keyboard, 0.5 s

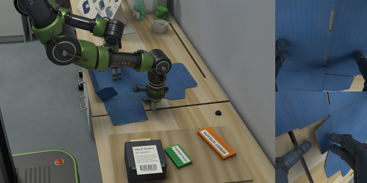R 85 887 1154, -7 79 61, -9 -61 78, 32, tips 0 -26 146, 12 23 147, -12 23 147. L -80 905 1388, 5 100 0, -28 1 96, 120, tips 0 68 145, 12 -69 147, -12 -68 146. Base. Camera 922, 2 60 80, 100 -3 0

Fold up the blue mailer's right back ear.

R> a11 r32 w38 k1 x2 L> x15
